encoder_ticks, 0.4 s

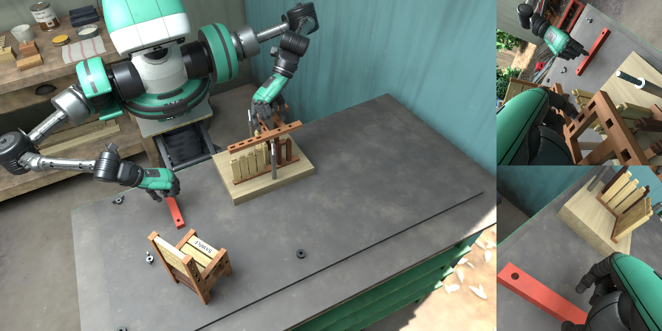R joints 93 63 -76 116 112 -67 -43, 439 -122 61, 2 1 -100, -3 100 1, 24, tips 15 20 124, 15 74 126, 7 43 74, -10 40 66, -22 39 60. L joints -17 101 53 119 128 -67 -60, 448 221 202, 34 1 -94, 1 100 1, 41, tips 15 -9 125, 16 -86 126, 6 -45 62, -10 -43 56, -22 -41 51. Torso joints 164. Base. Camera 1126 -80 843, -64 21 -74, 40 91 -9
3105,2764,1180,3370,3319,1285,1555,24,15,20,124,15,74,126,7,43,74,-10,40,66,-22,39,60,1851,3202,2648,3401,3506,1287,1368,41,15,-9,125,16,-86,126,6,-45,62,-10,-43,56,-22,-41,51,164,0,0,2048

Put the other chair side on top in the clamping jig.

3105,2764,1180,3371,3319,1285,1554,23,15,19,124,15,74,126,7,43,74,-10,40,66,-21,39,60,1832,3193,2629,3415,3498,1311,1349,26,19,-45,117,19,-49,118,6,-45,62,-10,-43,55,-21,-41,51,164,0,0,2048
